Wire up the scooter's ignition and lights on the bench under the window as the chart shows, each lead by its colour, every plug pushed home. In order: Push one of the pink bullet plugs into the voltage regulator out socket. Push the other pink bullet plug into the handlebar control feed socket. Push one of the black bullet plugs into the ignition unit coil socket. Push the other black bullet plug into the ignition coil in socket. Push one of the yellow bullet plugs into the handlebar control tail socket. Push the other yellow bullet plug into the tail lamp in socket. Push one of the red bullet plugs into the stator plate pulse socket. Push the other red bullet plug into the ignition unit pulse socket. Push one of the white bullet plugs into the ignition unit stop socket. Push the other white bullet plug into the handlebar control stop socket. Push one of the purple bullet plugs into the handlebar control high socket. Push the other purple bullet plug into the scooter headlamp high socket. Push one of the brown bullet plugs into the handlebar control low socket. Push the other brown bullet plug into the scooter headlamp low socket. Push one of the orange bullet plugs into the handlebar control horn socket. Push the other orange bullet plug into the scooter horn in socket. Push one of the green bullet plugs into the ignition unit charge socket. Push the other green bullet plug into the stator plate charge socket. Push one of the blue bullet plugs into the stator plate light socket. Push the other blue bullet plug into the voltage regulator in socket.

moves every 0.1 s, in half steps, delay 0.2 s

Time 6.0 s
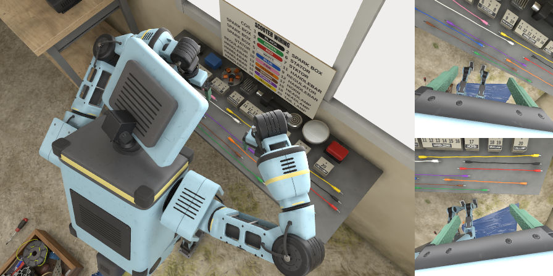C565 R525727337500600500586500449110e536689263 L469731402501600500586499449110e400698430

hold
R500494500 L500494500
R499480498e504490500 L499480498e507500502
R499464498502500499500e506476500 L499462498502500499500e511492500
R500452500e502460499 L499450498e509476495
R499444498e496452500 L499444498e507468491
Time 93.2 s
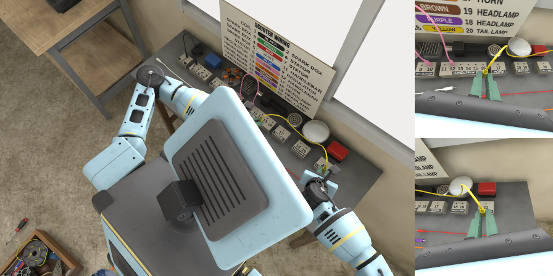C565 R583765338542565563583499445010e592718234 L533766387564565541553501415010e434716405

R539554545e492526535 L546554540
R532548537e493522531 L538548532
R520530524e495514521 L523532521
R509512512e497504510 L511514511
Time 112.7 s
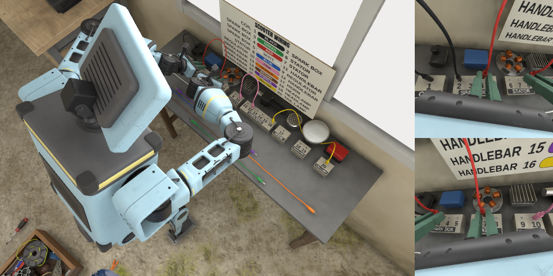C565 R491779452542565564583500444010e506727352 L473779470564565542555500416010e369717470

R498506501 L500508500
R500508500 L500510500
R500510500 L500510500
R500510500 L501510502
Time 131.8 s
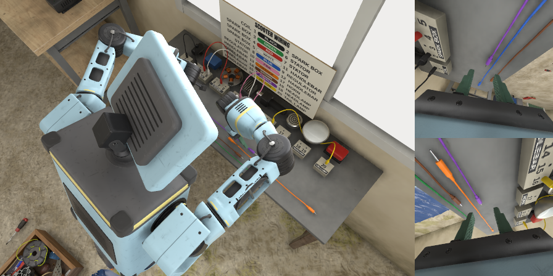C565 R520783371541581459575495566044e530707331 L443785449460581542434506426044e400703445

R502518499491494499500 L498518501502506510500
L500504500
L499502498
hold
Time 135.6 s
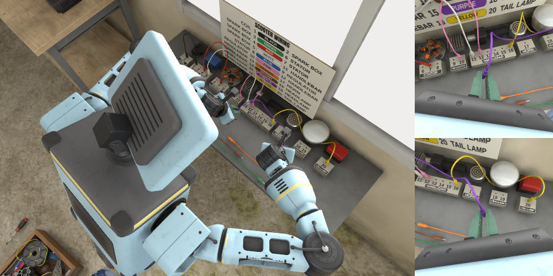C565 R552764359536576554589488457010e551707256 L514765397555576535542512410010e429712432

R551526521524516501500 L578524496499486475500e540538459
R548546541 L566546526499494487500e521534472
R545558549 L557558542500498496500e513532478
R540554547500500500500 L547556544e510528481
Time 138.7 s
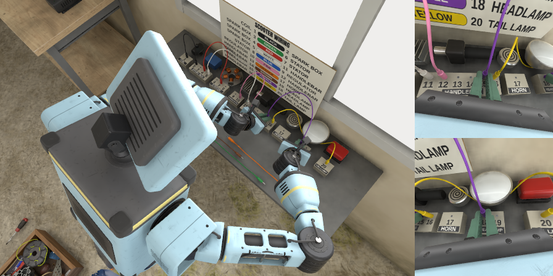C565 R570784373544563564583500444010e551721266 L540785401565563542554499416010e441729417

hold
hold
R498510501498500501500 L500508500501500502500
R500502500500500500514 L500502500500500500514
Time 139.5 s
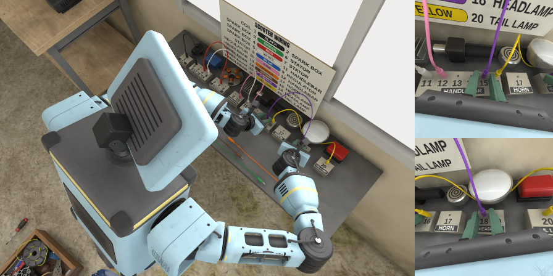C565 R570785373544562564583499444018e551723266 L540786401566562543555500416018e441730416

R499498498 L497498499
R495494493 L492494497e498490507
R486482480 L480482486e495484515
R478466466 L465468475
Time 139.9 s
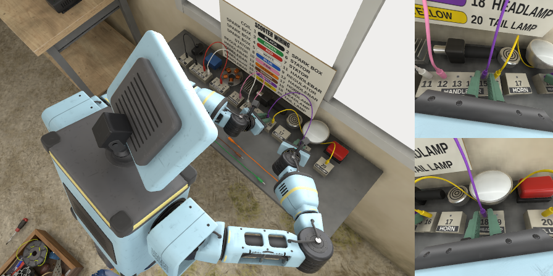C565 R570785372544562564583499444018e551722265 L540786401566562543555500416018e440730417

R465448449e496466446 L448452465
R456438438498498501526 L434440461501500502526
R450444442492494501500 L422444470499504509500
R446460455483490500500 L411460487500510517500e464464544
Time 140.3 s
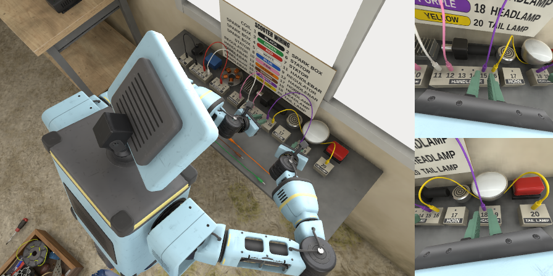C565 R565778365544562564583499444018e550718258 L533779396566562542554500416018e438726421

R442482482471482498500 L401480521503518529500e444454556
R439502502458476497500 L391502551503524542500e423452562
R437512516451470495500 L387514568504528548500e412450560
R436518518449468496500 L384518571503530552500e409450553
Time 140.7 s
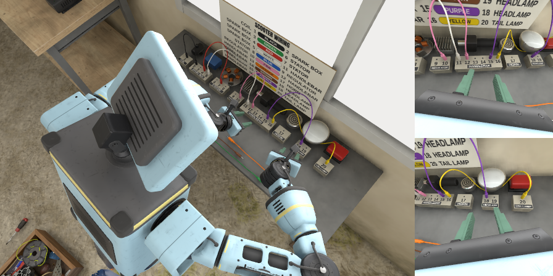C565 R554769356540570560587493451044e549712250 L514770394561569538547507412044e430719430

R438518518449470496500 L381518570503532552500e411454541
R439514515449470496500 L382514572503532552500e411458535
R437514516449468496500 L381516574503530552500e416464526
R439516515449468496500 L381516574503530552500e421468518
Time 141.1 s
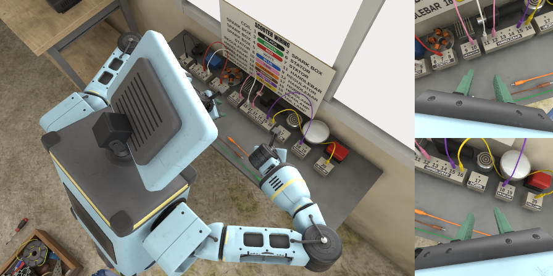C565 R539772359531588536595474481044e553705274 L487773411537588530517525405044e406706444

R439512515449470496500 L379512575503532552500e425472512
R441512514451470495500 L379512575503532552500e433478509
R441512514451470495500 L379514575503530552500e436484506
R441510514449470496500 L379510575503530552500e445488502
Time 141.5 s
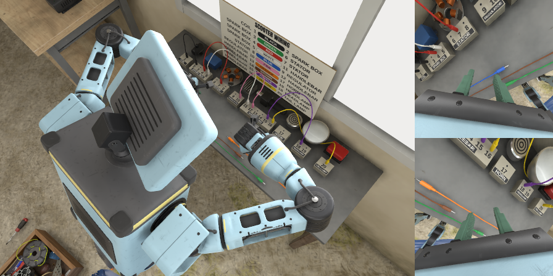C565 R526775362529596507594471515044e549702299 L462776427509596528484529406044e389700447

R442508516449468496500 L380508577505532552500e446488499
R442514512449468496500 L381514576505532552500e454496498
R451514513453470495500 L395516571505530552500e470498499
R460532507453472495500 L409530559504530550500
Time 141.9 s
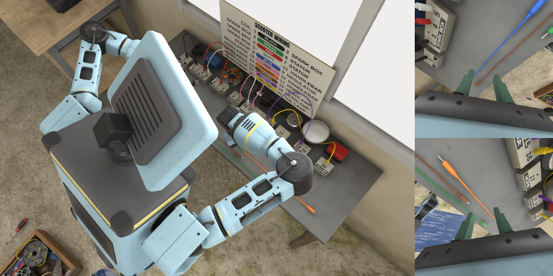C565 R514777365533592479586479546044e538702322 L436779443481592533453521414044e377698447

R478542504460474496500 L441542540504526543500e516528502
R491546499467478498500 L470546522505522535500e533538502
R499536496480486497500 L488536509503514525500e533532502
R500520500490494497500 L497518503502506512500
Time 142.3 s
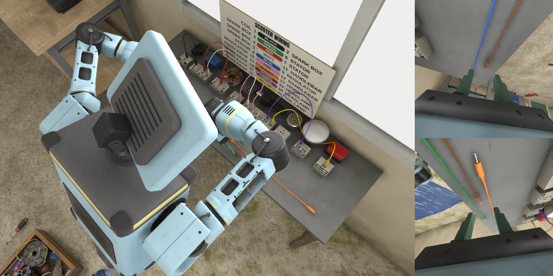C565 R507784367542580458574496567044e526710336 L420786454459581542432505426044e379703447

R500508500 L500508500501502504500
hold
hold
L500500500
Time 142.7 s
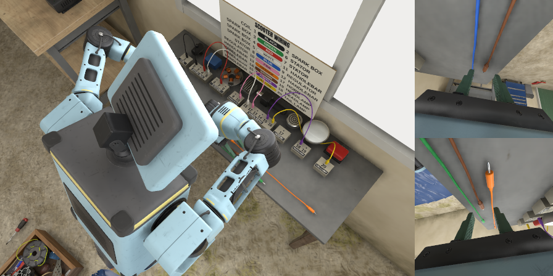C565 R506788367545576454571500570044e524712337 L420790455455577546429500430044e382705447

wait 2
R503506492500498500474 L494506507500502500474
R508512486 L487512511500504500500
R506516489 L488516509
R503518497 L495516504
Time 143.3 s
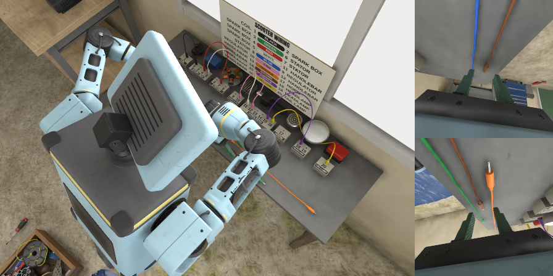C565 R507789366546576454571500571028e525712337 L419791456455577546428500431035e381706447

R500518500 L500518500
R500516500 L502516499e502514499
R500514500 L500514500e497518499
R500512500 L498512501e493518498
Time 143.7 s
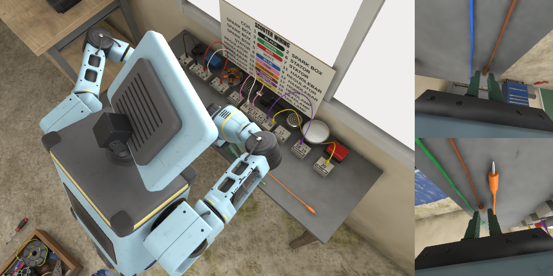C565 R508793365546576454571500571018e524715336 L418794456456577546427500431018e381708447

R500508500 L500510500
R500504500501500502482 L500510500498500501482
hold
R501504502500500500500
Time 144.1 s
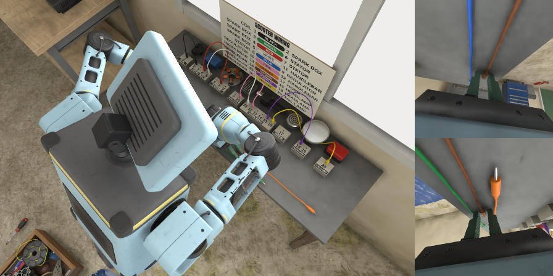C565 R508794365546576454571500571017e524715336 L418795457456576547428501431017e380710447

hold
L494510496497500499500
R501500502503502501500 L496506495497498497500
R498494505507504502500 L497498493496496495500
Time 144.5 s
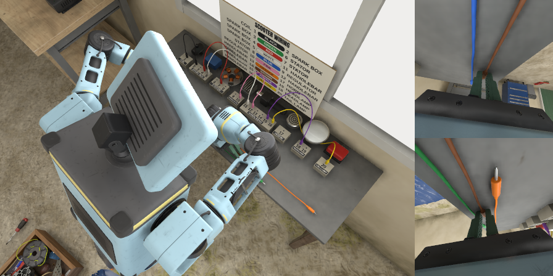C565 R507794365545576454571500570010e524716337 L419795457456576547428501431010e380710447

R494472511518510502500 L506478487495490482500
R491448514529518504500 L517452483497482469500
R495436515543526505500e543446462 L537438473495472459500
R505440513549532505500 L556442463495468453500
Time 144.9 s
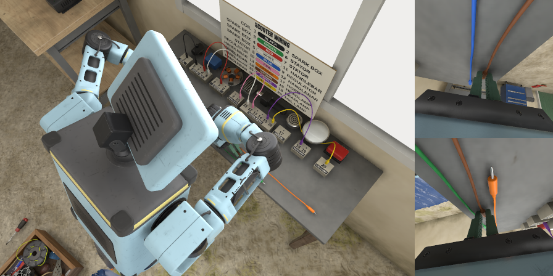C565 R507790366542581459575494566010e528711334 L419792455461581543432506427010e374708447

R525452510553536505500 L584452452496464446500
R543466505557538508500 L604464442494462440500e509494501
R554472501559538507500 L617472435494462440500e527498504
R558472499560540507500 L623472435493462438500e536504503
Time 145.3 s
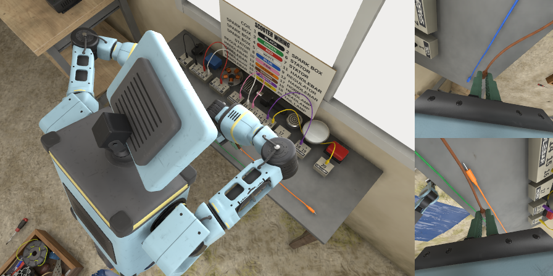C565 R509779369532593483588477541010e540703319 L433780446484593533457524413010e371705447

R558472499560540507500 L623472435493462438500e544512502
R558470501562538506500 L622468438495462438500e549518500
R559472498562538504500 L622472438495460438500e560526500
R559468498560538505500 L622468438495462438500e569530497
